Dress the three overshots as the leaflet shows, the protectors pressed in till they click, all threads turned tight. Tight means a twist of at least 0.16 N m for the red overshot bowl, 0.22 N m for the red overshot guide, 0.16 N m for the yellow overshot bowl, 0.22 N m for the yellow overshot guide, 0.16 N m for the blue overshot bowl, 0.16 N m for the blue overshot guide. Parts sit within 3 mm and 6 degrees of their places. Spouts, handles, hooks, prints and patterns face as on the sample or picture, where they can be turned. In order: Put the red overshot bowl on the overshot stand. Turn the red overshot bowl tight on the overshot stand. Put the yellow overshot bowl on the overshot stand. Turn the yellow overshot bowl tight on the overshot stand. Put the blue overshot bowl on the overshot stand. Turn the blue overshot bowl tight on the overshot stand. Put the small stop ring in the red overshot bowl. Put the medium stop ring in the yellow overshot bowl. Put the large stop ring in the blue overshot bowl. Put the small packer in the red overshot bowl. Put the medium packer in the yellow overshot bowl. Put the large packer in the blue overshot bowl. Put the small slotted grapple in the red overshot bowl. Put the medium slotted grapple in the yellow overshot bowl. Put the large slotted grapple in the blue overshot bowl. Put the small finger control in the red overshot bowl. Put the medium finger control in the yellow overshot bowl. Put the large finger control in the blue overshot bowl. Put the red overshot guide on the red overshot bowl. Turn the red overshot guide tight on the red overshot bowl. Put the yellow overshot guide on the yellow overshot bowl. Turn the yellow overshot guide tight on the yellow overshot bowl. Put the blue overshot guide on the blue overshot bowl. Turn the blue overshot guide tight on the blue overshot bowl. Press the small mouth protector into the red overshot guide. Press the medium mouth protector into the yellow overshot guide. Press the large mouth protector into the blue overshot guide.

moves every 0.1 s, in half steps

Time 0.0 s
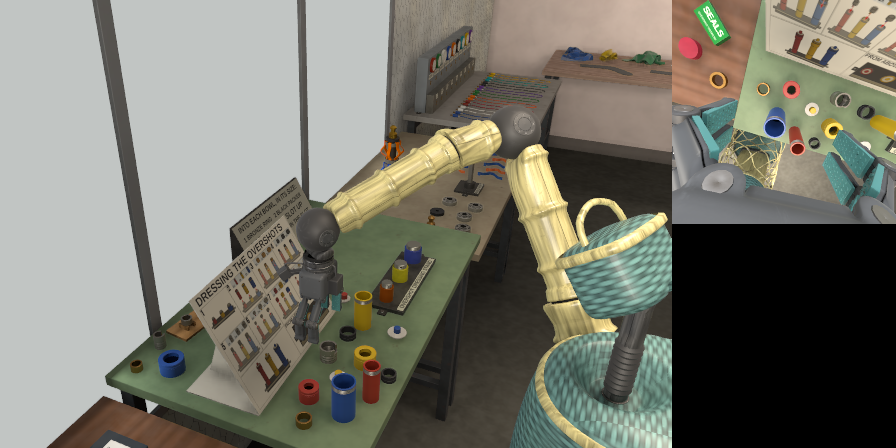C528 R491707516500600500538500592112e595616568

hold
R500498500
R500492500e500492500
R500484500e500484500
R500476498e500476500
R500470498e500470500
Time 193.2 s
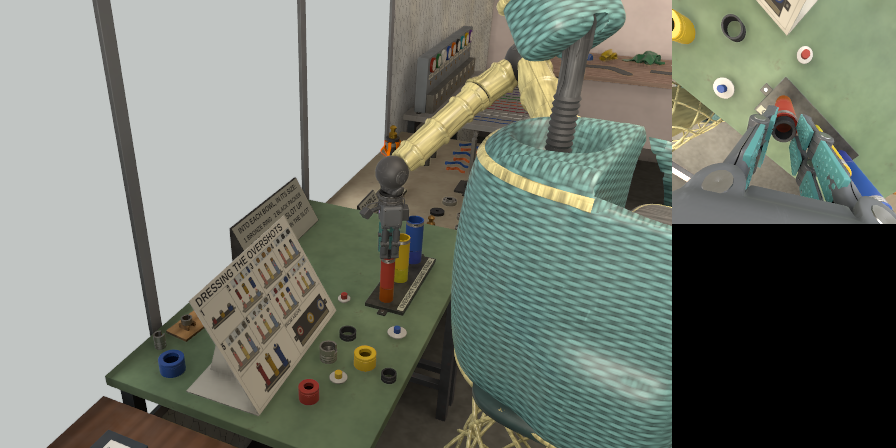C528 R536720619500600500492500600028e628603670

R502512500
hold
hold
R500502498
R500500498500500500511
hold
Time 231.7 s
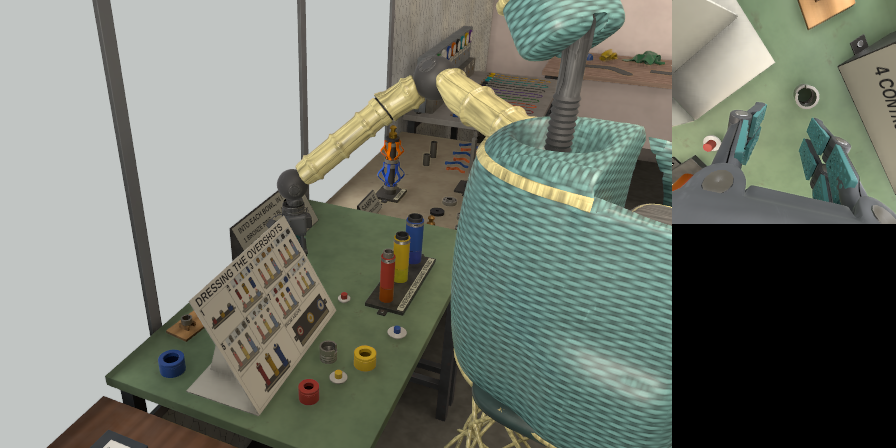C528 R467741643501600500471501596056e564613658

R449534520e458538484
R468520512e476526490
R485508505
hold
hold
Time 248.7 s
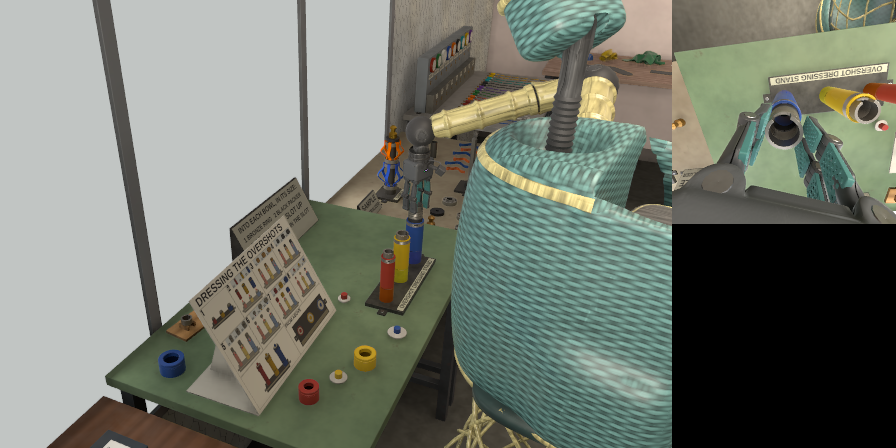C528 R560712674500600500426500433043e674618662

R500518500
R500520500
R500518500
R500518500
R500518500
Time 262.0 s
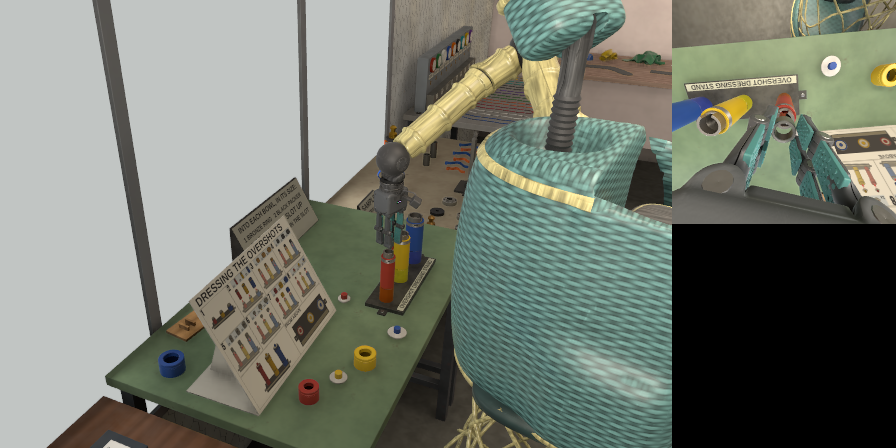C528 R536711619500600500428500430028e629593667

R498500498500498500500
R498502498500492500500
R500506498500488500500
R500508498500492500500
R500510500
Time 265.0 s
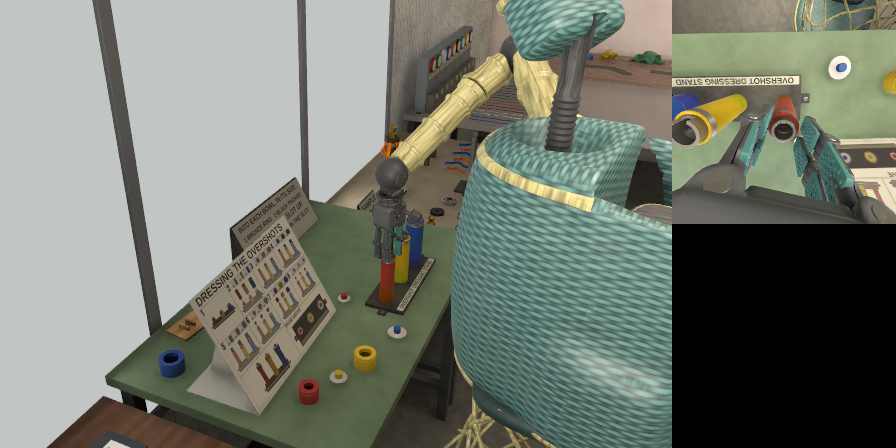C528 R535722619500600500433500426039e623597668

R500482498
R494466503500502500517e516488497
R472456515500514500500e503484495
R447460530500530500500e483482495
R425482543500550500500e452486495
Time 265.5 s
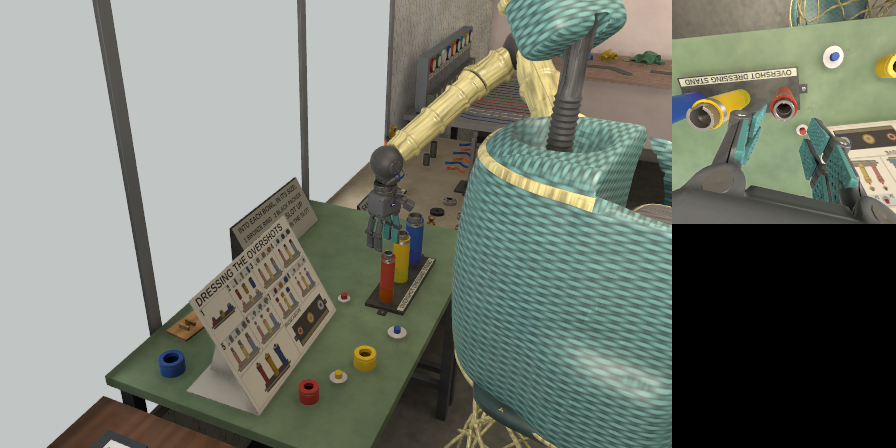C528 R530713623500600500425500434056e623594667

R416506549500566500500e432496497
R414520549500578500500e424502496
R415524545500584500500e422508495
R414528543502584502500e419510493
R412530541502584502500e417512491
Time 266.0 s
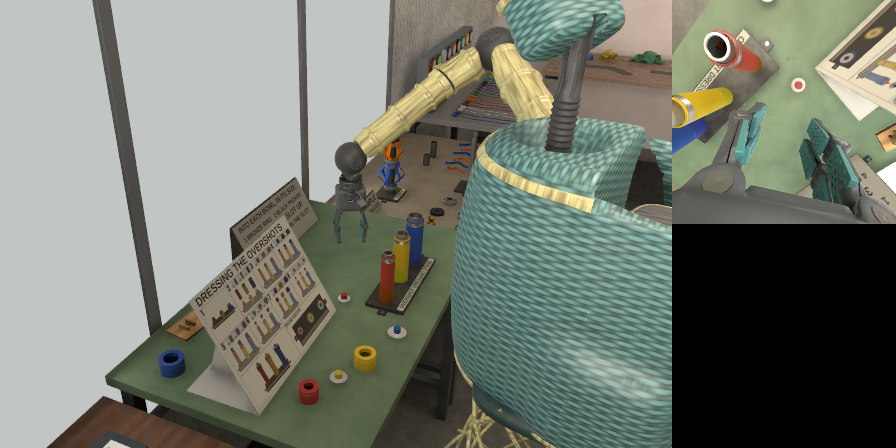C528 R507718635500600500400500499056e603594666

R411530537502584502500e416512487
R411532535500584502500e418518485
R411532533500584502500e415520482
R410530529502584502500e412520478
R407530524502586502500e412522474
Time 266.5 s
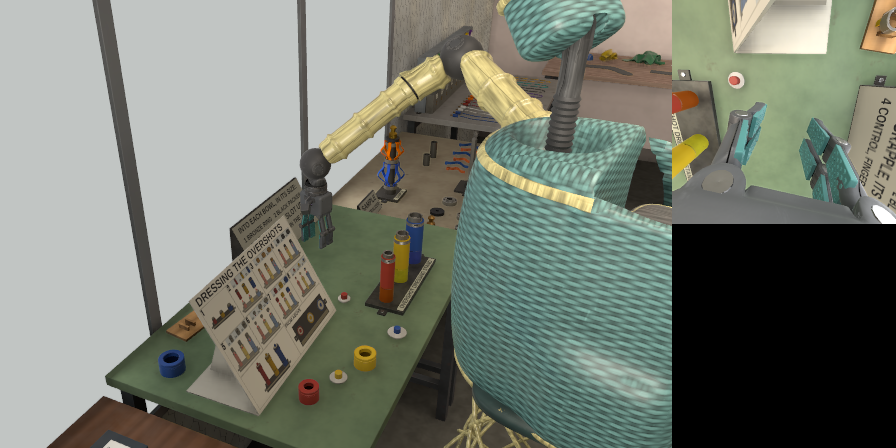C528 R483726645501600500428501570056e580599662

R406532518502584502500e411526470
R406532510502584502500e408526465
R405530504502584502500e409526460
R406530496502584502500e410528456
R406532485500584502500e409530450
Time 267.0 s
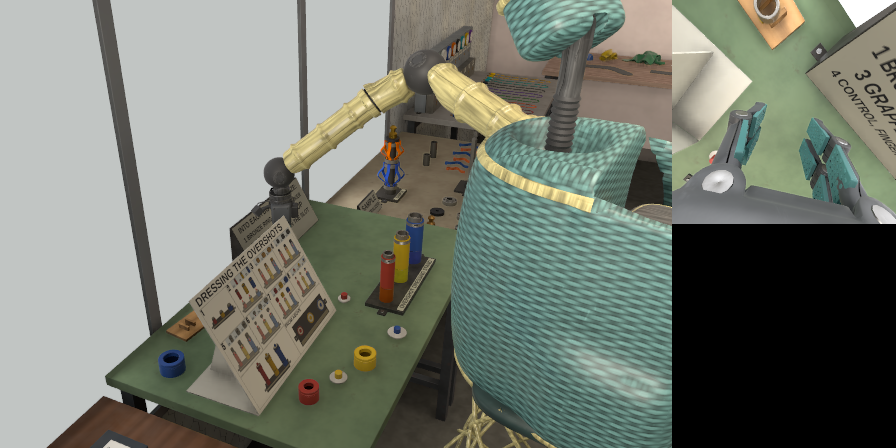C528 R457734647501600500499500600056e555607652

R409532472500580502500e413532447
R413532462502572502500e412532441
R421532450502554502500e420532442
R427530439502536502500e430532444
R439528434502518502500e437532449
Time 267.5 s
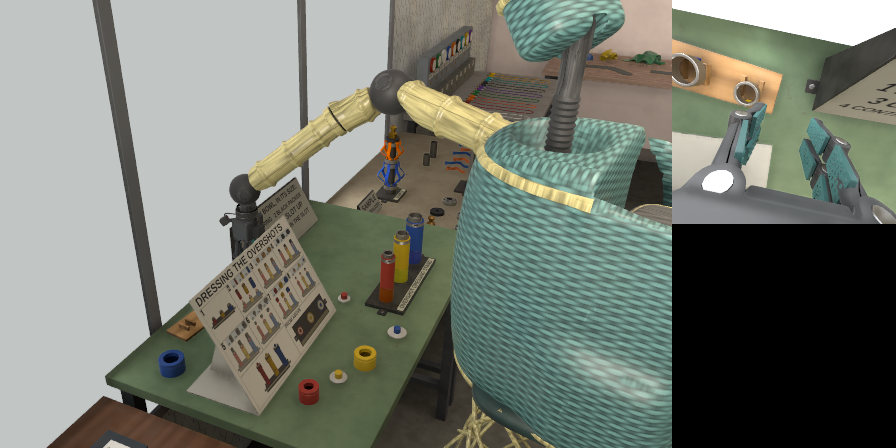C528 R434743636500600500554500584056e533616637

R451526436500506500500e451526454
R468520449e467518468
R481512467e482510481
R493506485e495504493
hold
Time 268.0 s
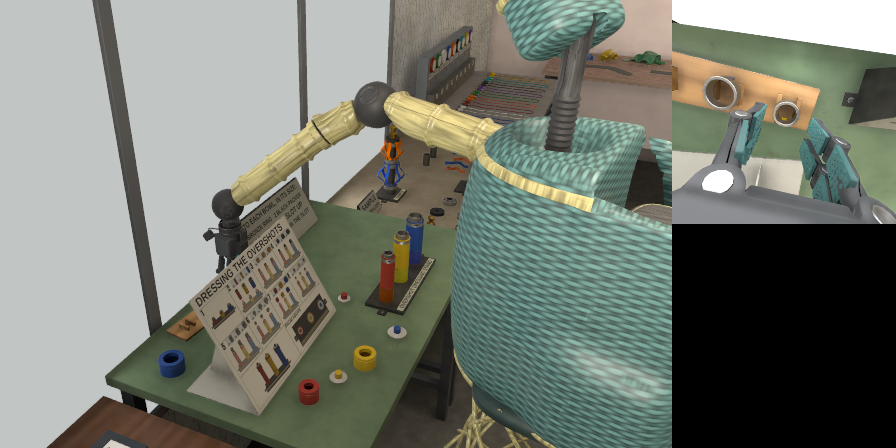C528 R426747624500600500556500583056e525621629

hold
hold
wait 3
R502498500
hold
hold
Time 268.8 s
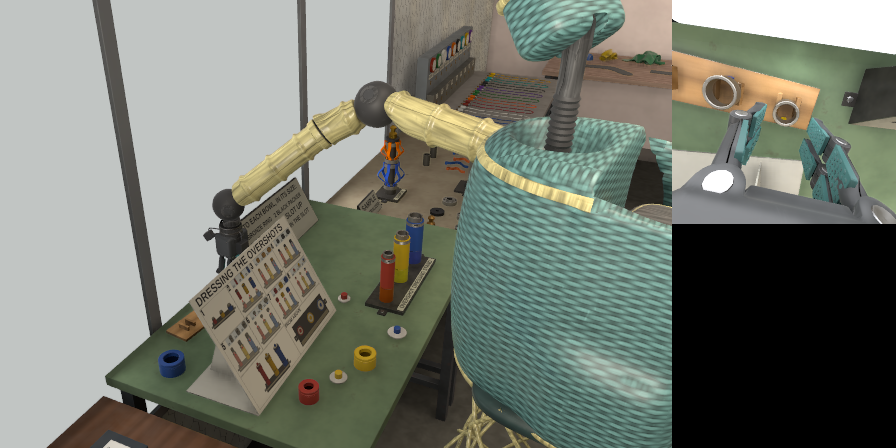C528 R427747624500600500556500583056e525620629

R500500500
hold
R496502503
R491506504
R487516507
R487528507
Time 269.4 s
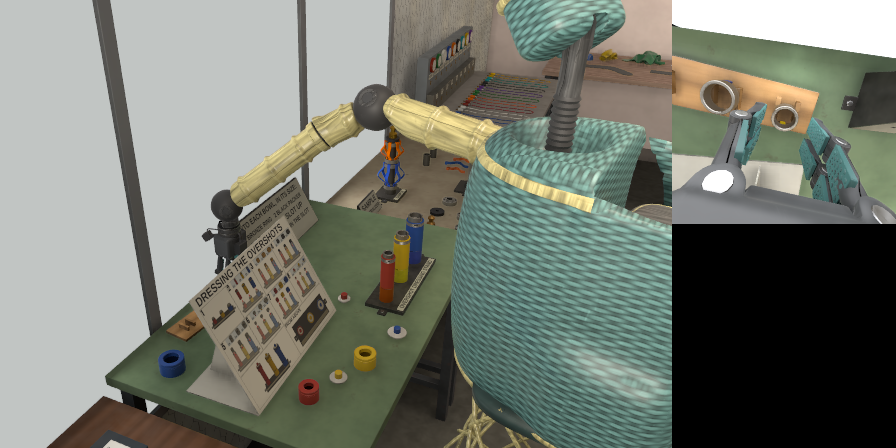C528 R425749625500600500556500583056e524623628

R491530504
R496524501
R498510500
R502504500
hold
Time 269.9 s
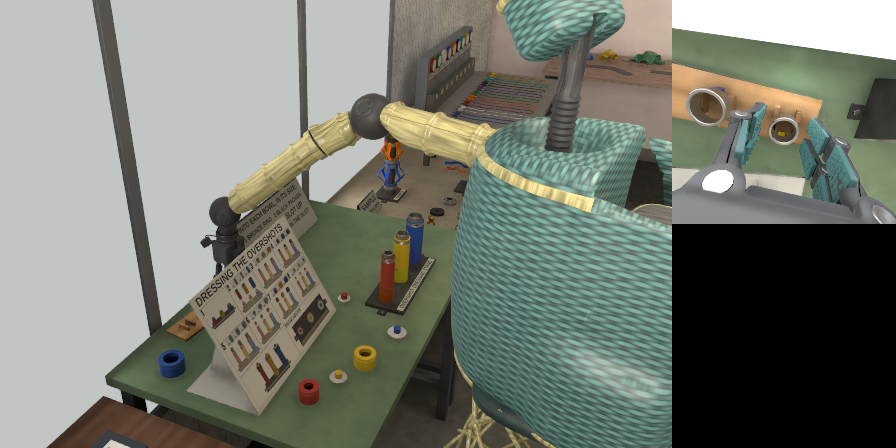C528 R423754626500600500556500583056e523628627

hold
R500500500500500500474
hold
hold
hold
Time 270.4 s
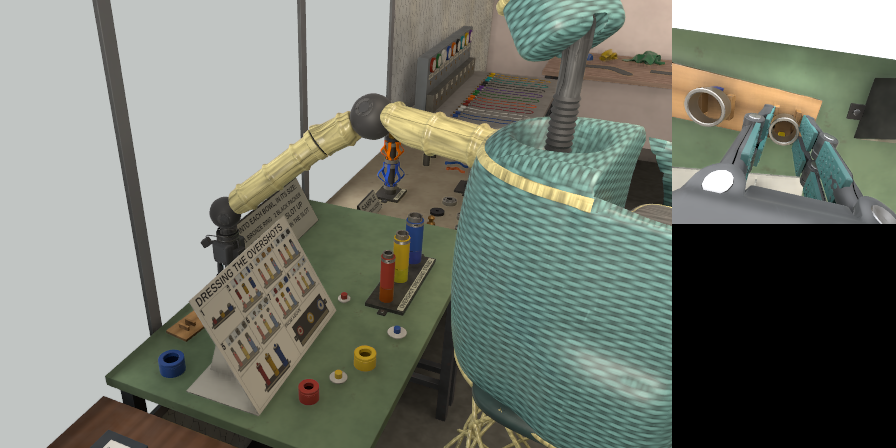C528 R424754626500600500556500583035e523628627

hold
hold
R500500498500500500494
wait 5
R500480500
R503460504e512474512
R516438521
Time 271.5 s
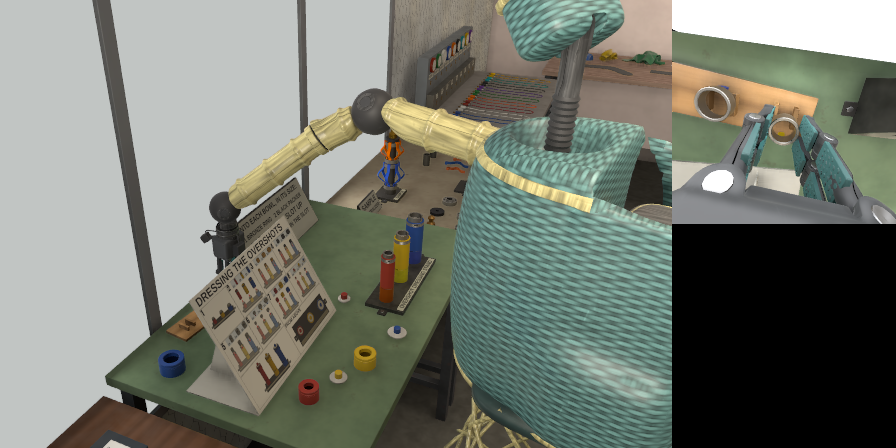C528 R424749627500600500556500583035e524625628

R536432542
R558440556500498500500
R575458561e568450556
R586466555500496500500e576452559
R592466546e577448553
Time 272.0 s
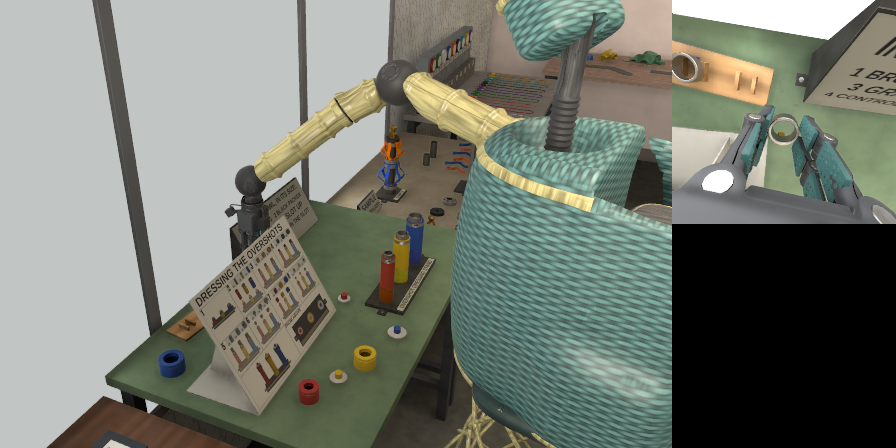C528 R442736641499600500554500584035e539610641

R597466537500498498500e578444544
R599466530500498498500e577446540
R600466522500496498500e580448538
R601468517500496498500
R604468513
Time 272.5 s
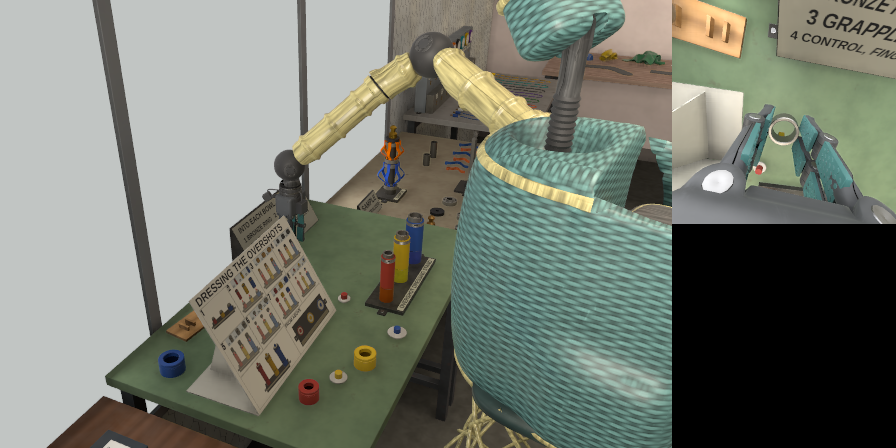C528 R469727648499600501552500585035e561595652

R604466511500498498500e591452528
R603464507500496498500
R604466503
R604468501500496498500e590460515
R604468499e596466514
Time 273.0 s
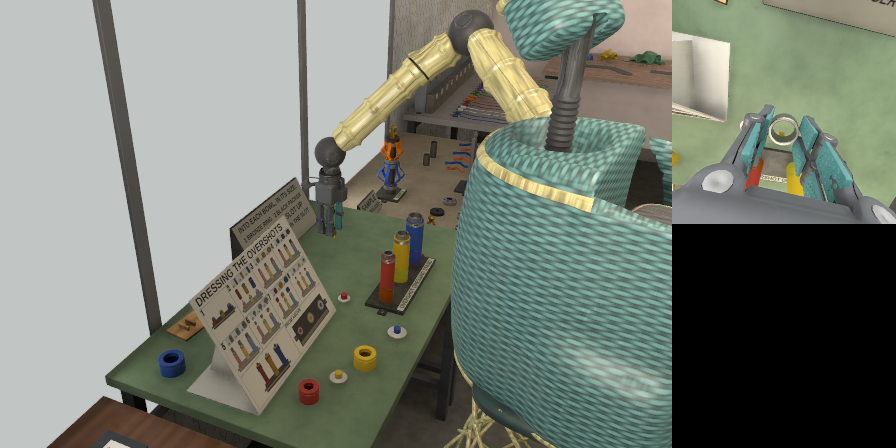C528 R497718650499600500549500587035e586582657

R603466497500498498500e598466510
R605466494500498498500e601468507
R602468493500496498500
R604470490
R606476490500498498500e607484498
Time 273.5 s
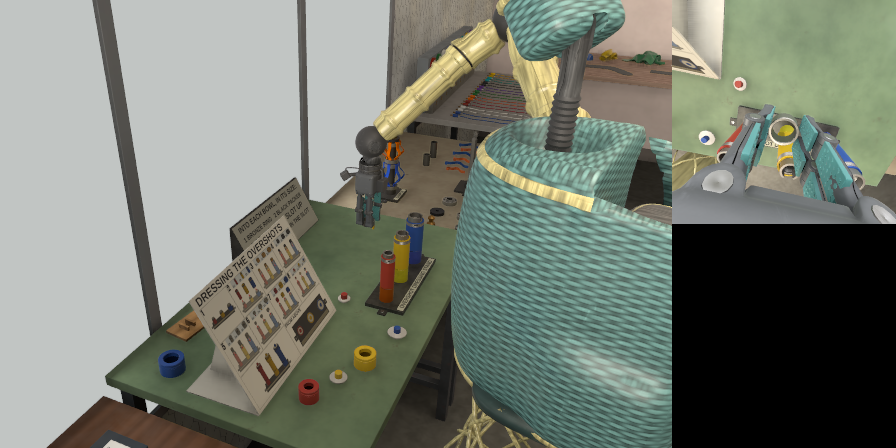C528 R526710648499600500547500588035e614574659

R606482488500498498500e609494498
R600492489500498498500e599500497
R588500491500498498500e582502495
R558512493e548504497
R526520497e513508502
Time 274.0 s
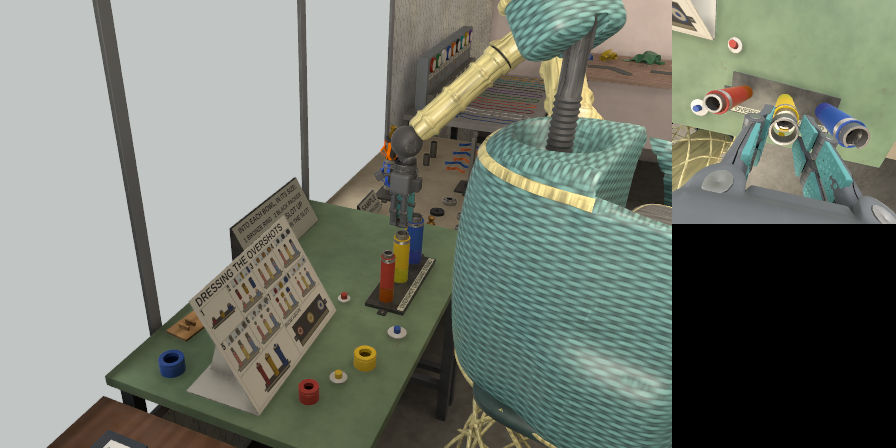C528 R547710646499600500546501589035e638574658

R506514499e496506503
hold
R502498500
R502498500
hold
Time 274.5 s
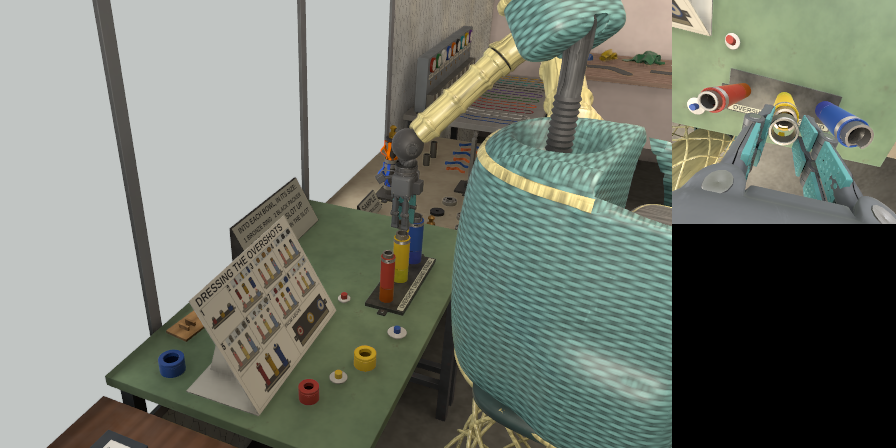C528 R548711646500600500546500589035e638575658

R500504500500496500500
R502508502
R502508502500496500500
R502508500
R500510498
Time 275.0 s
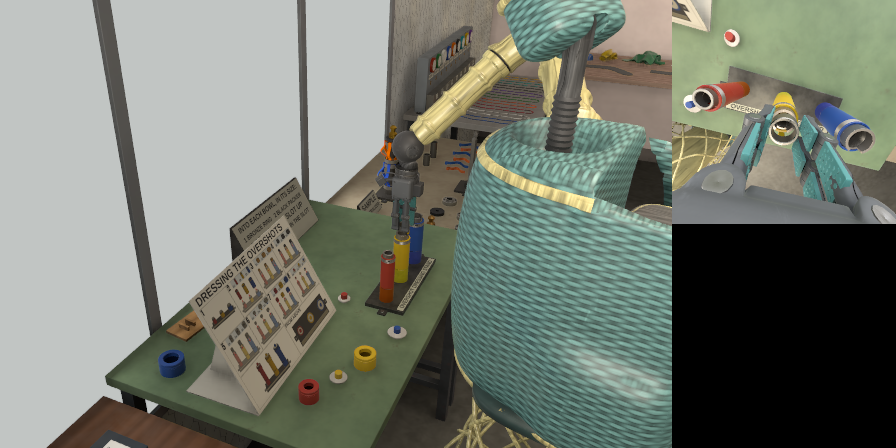C528 R548713647500600500544500590035e638575659

R500510498
R500510498
R500510498
R500510498
R500510498
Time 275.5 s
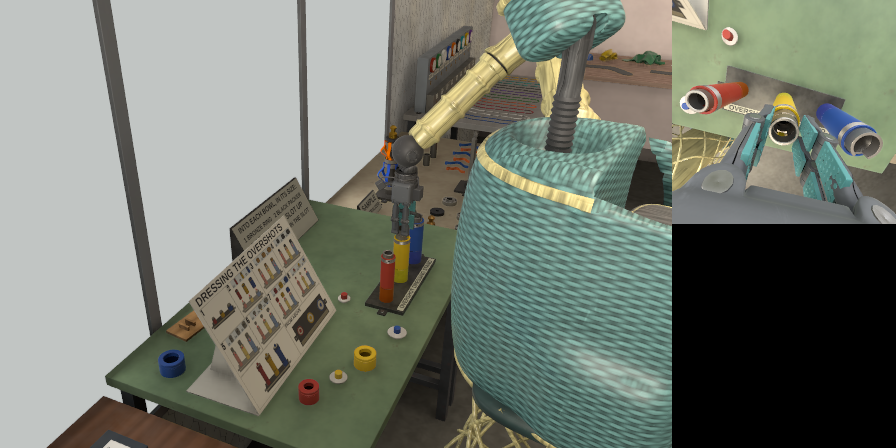C528 R548716646500600500544500590035e635576660

R500510498
R500514500
R500516500e495512507
R500516500e495512507
R500516500e493510505
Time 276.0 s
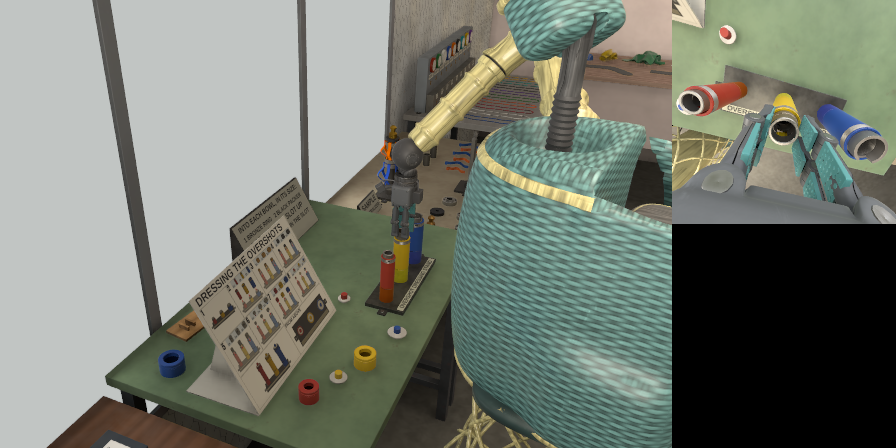C528 R548718646500600500543500590035e634577660

R500516500e493508503
R500516500e491508504
R500516500e491508504
R500516500e493508503
R500514500e493510503
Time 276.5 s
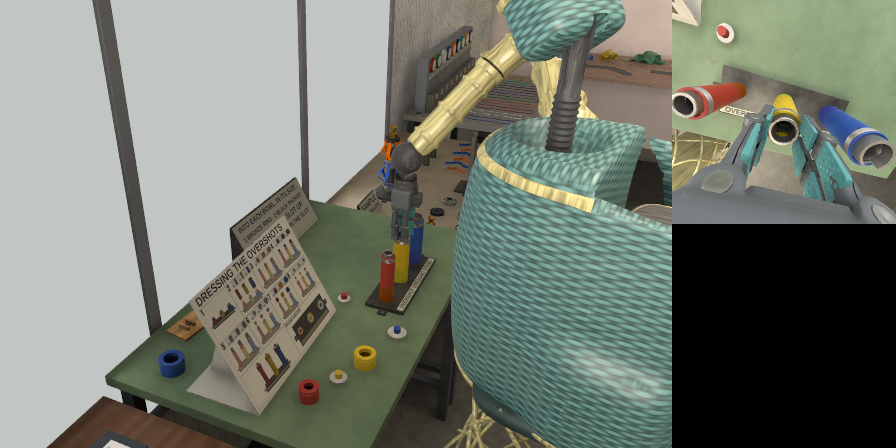C528 R548721646500600500543500590035e632579661

R500512500e493508503
Re494506503
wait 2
R502506500
R502502500500500500511
R502500500
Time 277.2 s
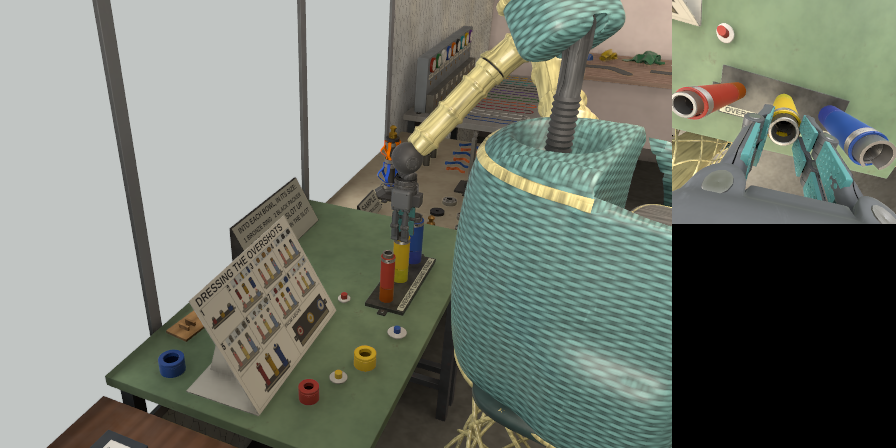C528 R548721646500600500543500590041e632579661

hold
hold
R498496498
R498482498
R492464501500500500517e515488493
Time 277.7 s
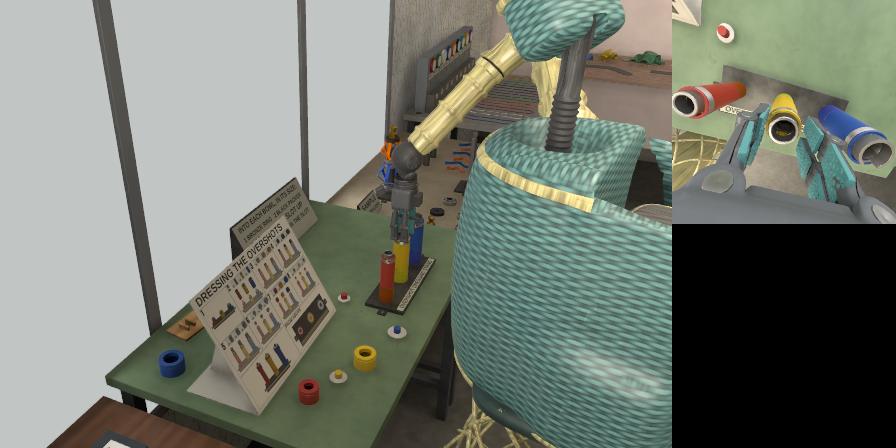C528 R548720647500600500543500590046e633578661

R467454508500502500500e497486493
R434456517e462486495
R409474523e429492499
R397494524500502500500e407502503
R394504520500504500500e401510503
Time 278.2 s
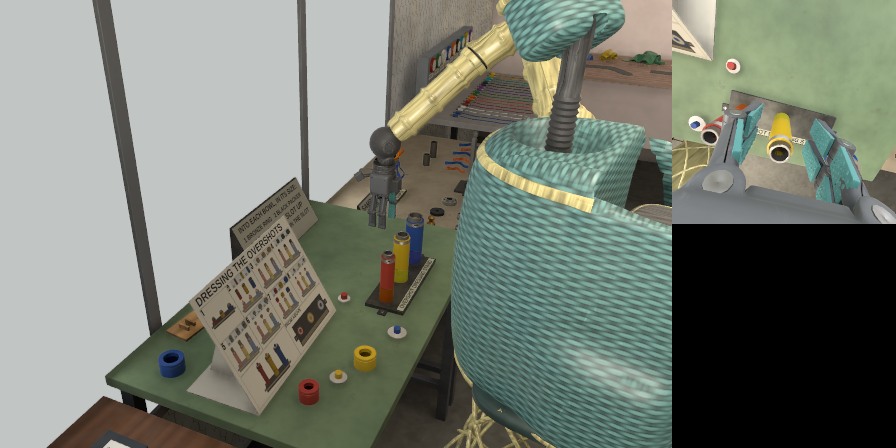C528 R530712651500600500545500590063e621575660

R393504516500504500500e400514501
R394504512e404516496
R391504506500504502500e405516494
R390504501e406518489
R389504495502504502500e406520485
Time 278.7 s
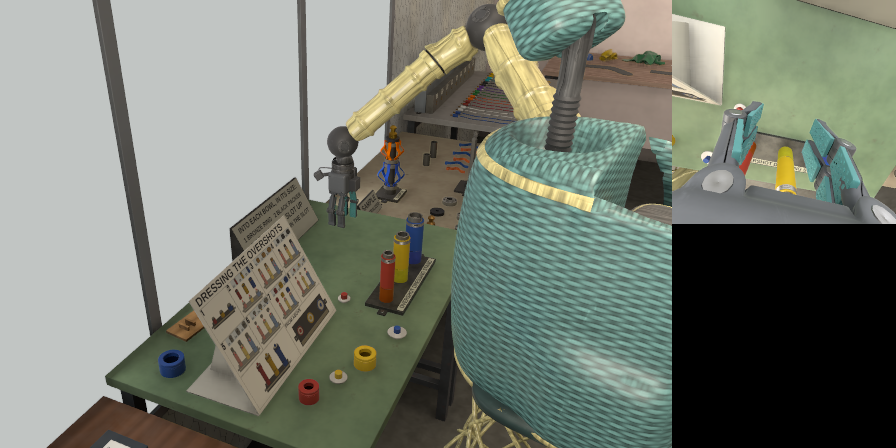C528 R501713654501600499547500588063e595579658

R392506488502504502500
R393504484500504502500
R394504477500504502500
R395504471e414524474
R398504465500502502500e417526471
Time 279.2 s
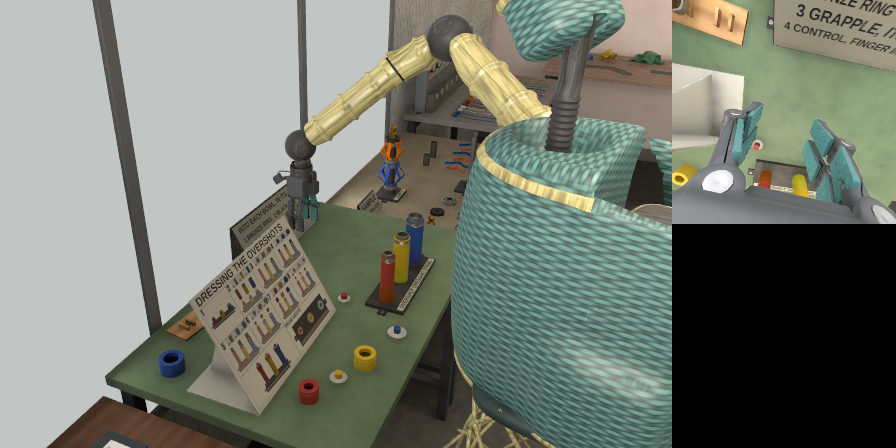C528 R472714649501600500550500586063e569585652

R401504460500504502500e418526467
R404504453e417524461
R404504447502504502500e418522456
R407506440e420526454
R411510438500504500500e426528453
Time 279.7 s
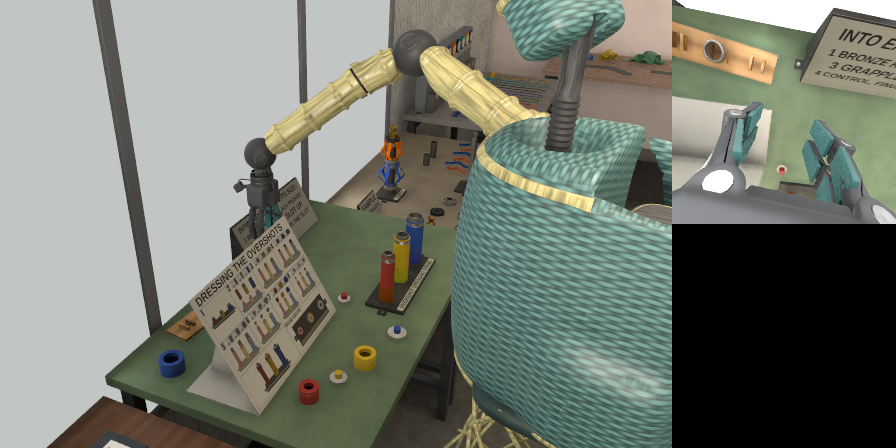C528 R446715635500600500553500585063e547592641

R421526438e426536453
R427544439500504502500e430544454
R436562441e433556456
R442572444500504502500
R447576445
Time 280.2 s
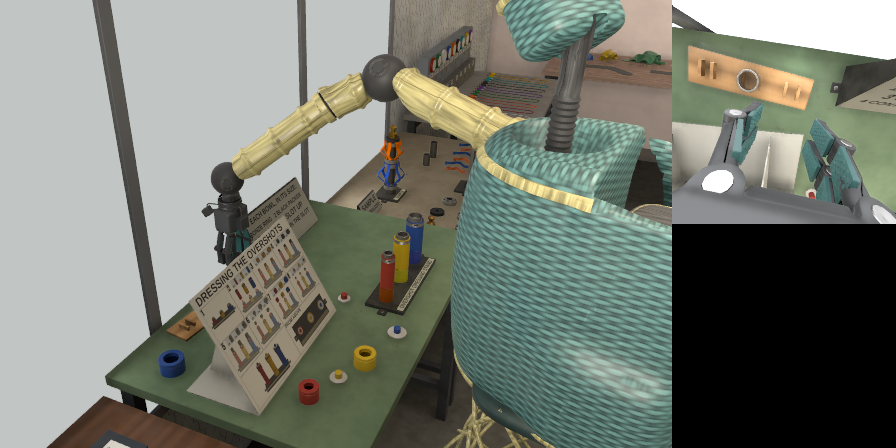C528 R427728619501600500556500583063e528606629

R449576445500502502500
R455572445
R460564451502502502500e460560459
R471548465
R484530479
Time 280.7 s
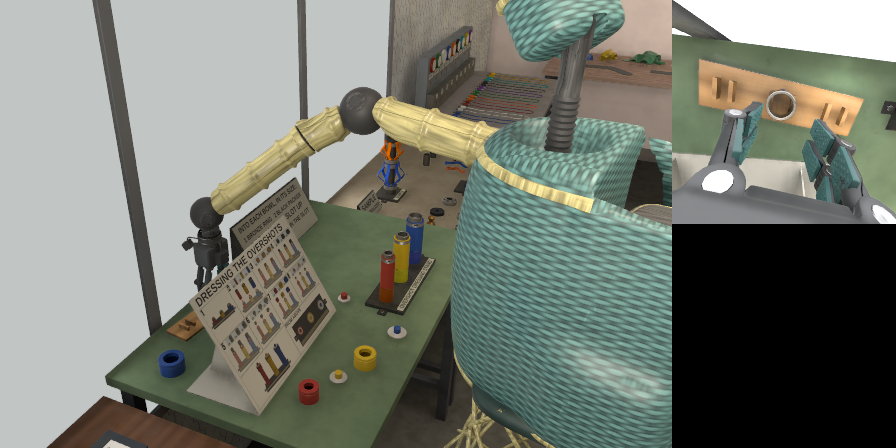C528 R415746606501600500557500582063e515622617

R494512491
hold
hold
R493504505
R484510511
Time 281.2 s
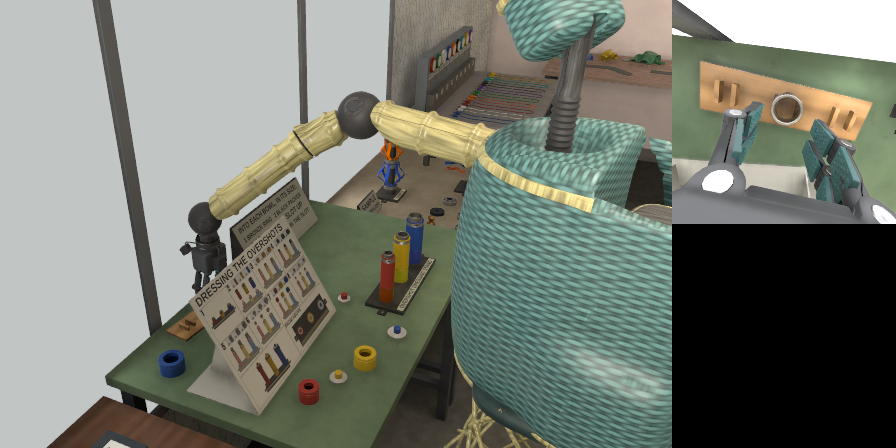C528 R414747605500600500557500582063e514624615

R480522512
R481528510
R491526506
R496520503500500500500
hold
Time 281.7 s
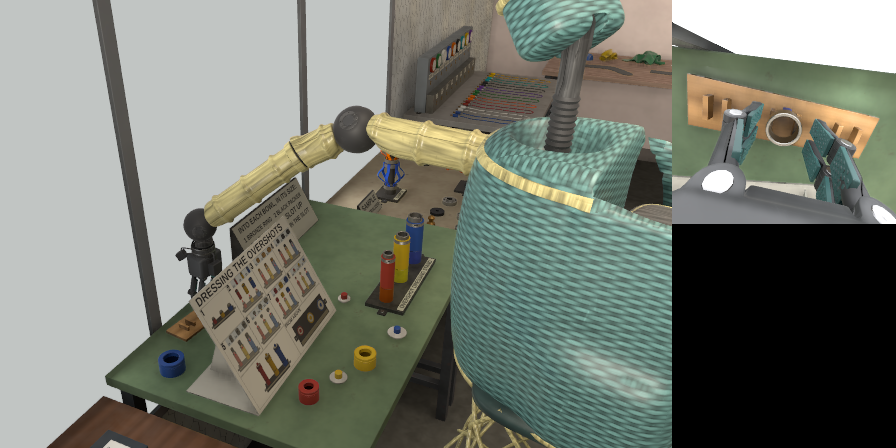C528 R410753607500600500557500582063e512632613

hold
R502500500
R502500500500500500474
hold
hold
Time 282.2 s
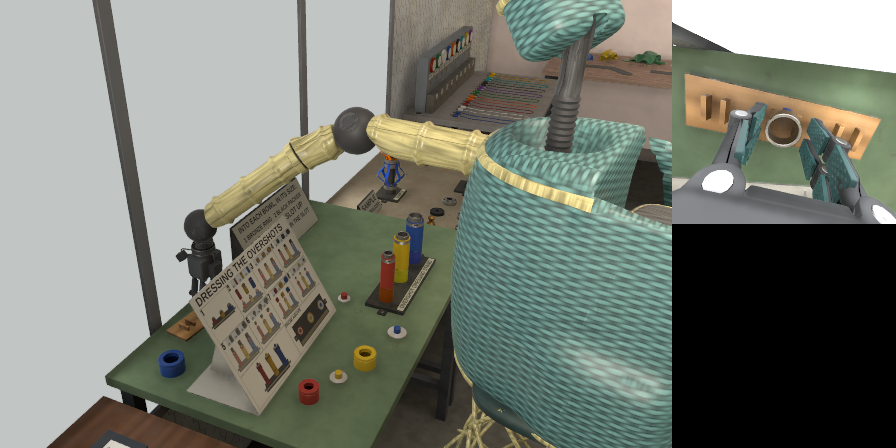C528 R410754607500600500557500582045e512632613

hold
hold
hold
R500482500500500500494
R500462502
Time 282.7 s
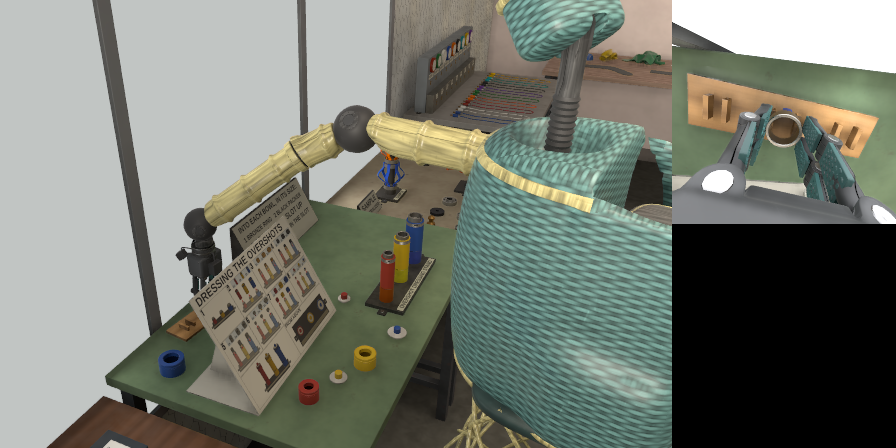C528 R410752607500600500557500582042e512631613

R510436519e519450523
R524420538e533442543
R537422558
R551436566
R562442568
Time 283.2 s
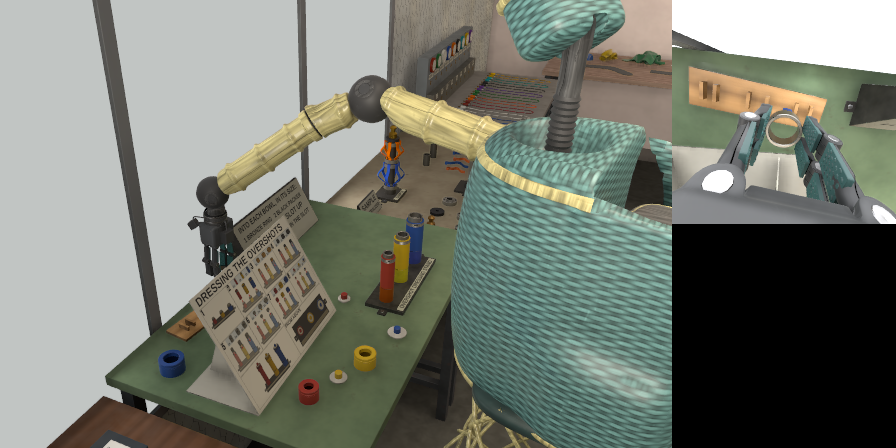C528 R419734620500600500557500582042e521615623

R565444561
R570442558e568442556
R573444553500496498500
R577452553500484498500
R583460549500468498500
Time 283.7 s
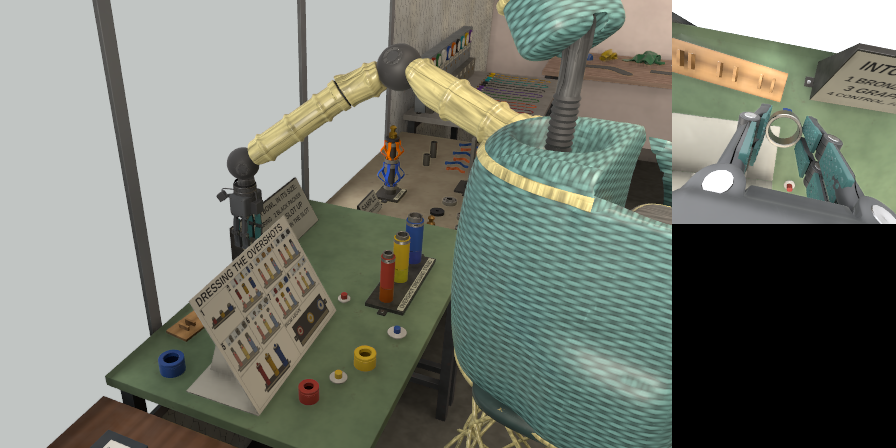C528 R439720635500600500550500587042e539599637

R588472546500450498500e587474559
R592482546500434500500e594490564
R594490545498424498500e595496559
R596490543500420498500e596496555
R595490539500418498500e597498551
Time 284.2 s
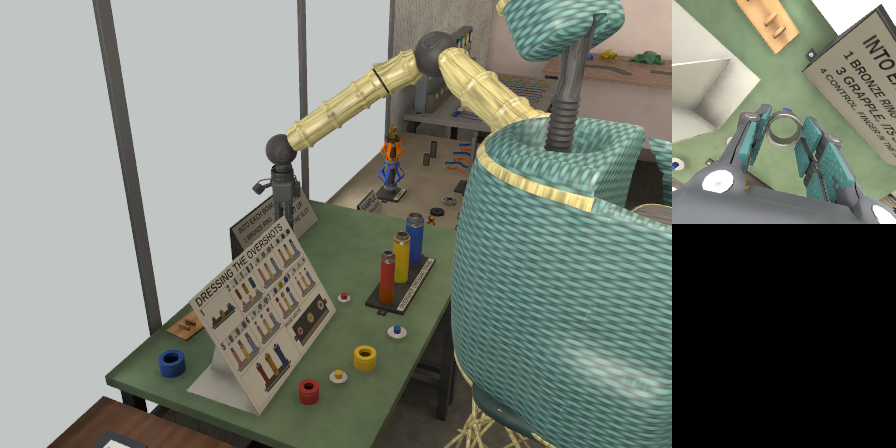C528 R464716647500600500487500599042e564595653

R597490537500418498500e600500546
R596488535500418498500e602502542
R598490532500418498500e605506539
R598490532500418498500e604506533
R597490530500418498500e607508528
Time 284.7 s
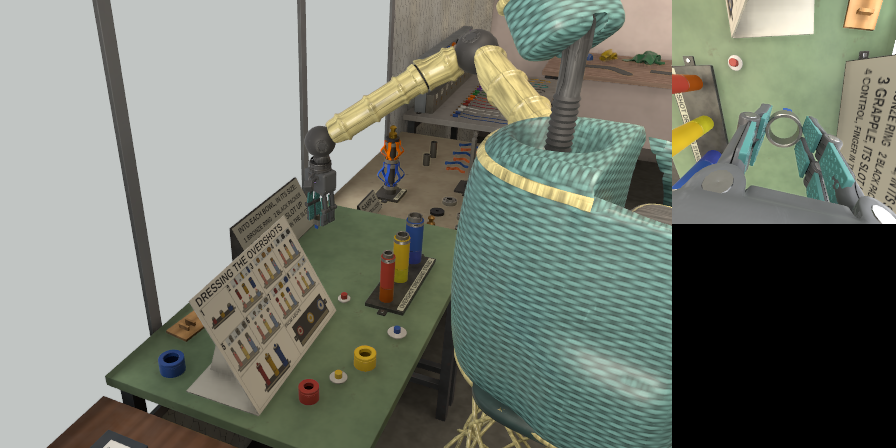C528 R490713657500600500422500562042e592595664

R599488528500418498500e608510524
R601488528500416498500e612512520
R599490526500418498500e610512514
R599490526500418498500e612518509
R599488526500418498500e615522505
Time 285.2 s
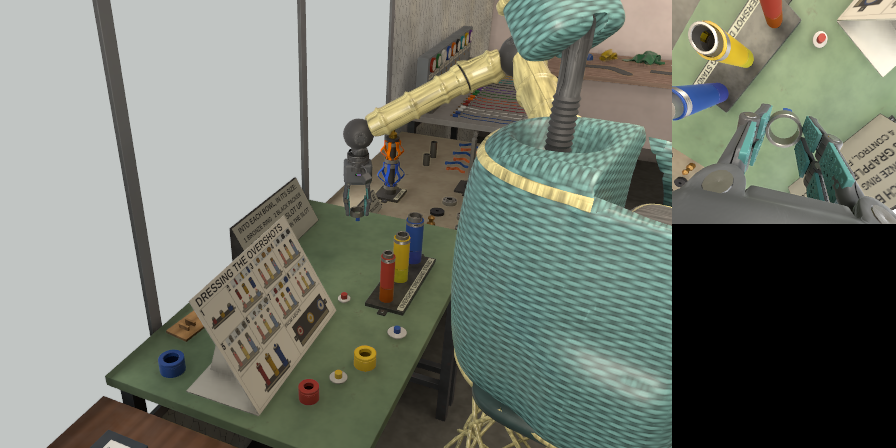C528 R517710664500600500401500490042e623599669

R602490523500418498500e618528500
R602490521500416498500
R600490522500418498500
R599494520500422498500
R599496520500428498500e618556480
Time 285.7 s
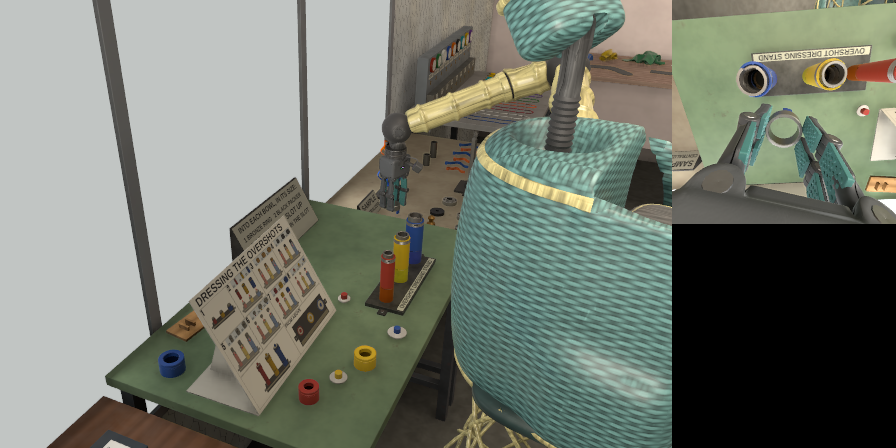C528 R544708671499600500435500424042e655608667

R595500519500442498500e609560475
R585504516500458498500
R555514510500476498500
R525518503500490498500
R504514499
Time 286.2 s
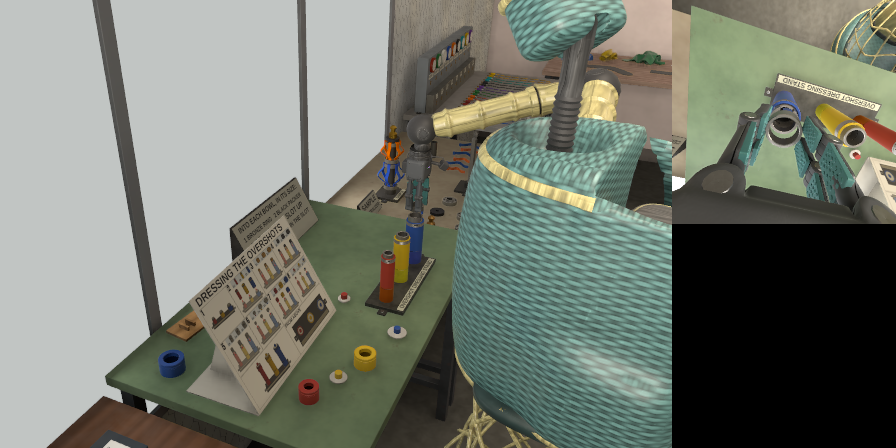C528 R560711674500600500458499409042e676620661

hold
R500496498
R502496498
R500500498
R498504500
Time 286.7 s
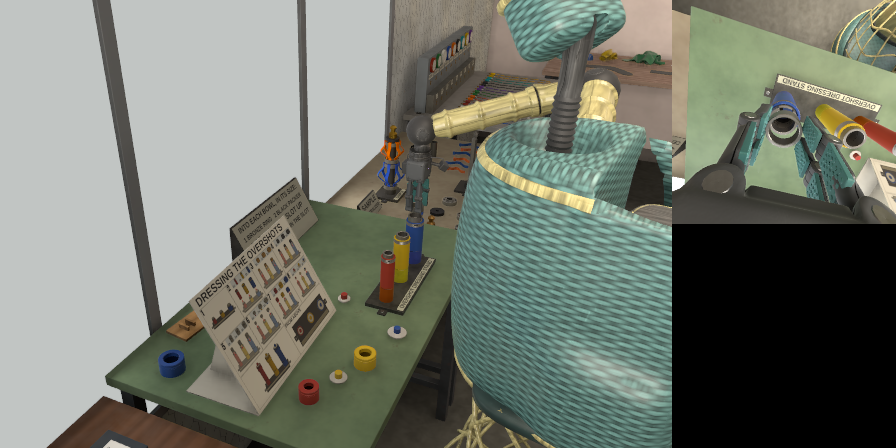C528 R560711674500600500458500409042e676620661

R498508500
R498508498
R499508496
R499508496
R500508498
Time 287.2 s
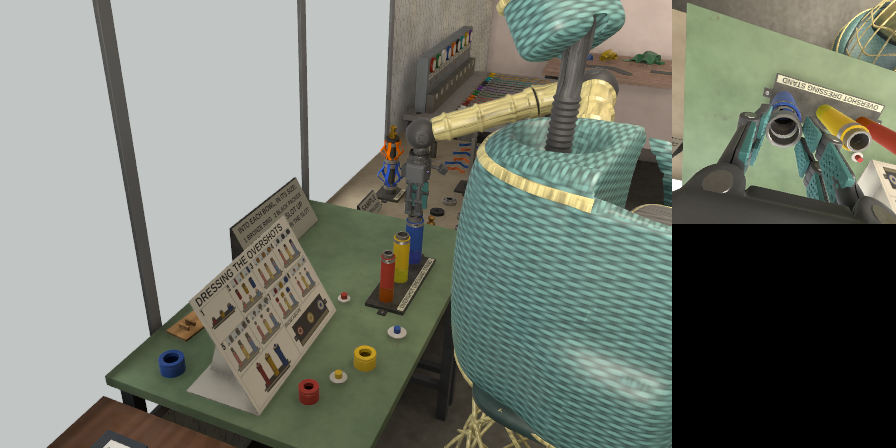C528 R560714674500600500457500409042e675620662

R500510500
R500510500
R500510498
R500510498
R500512498
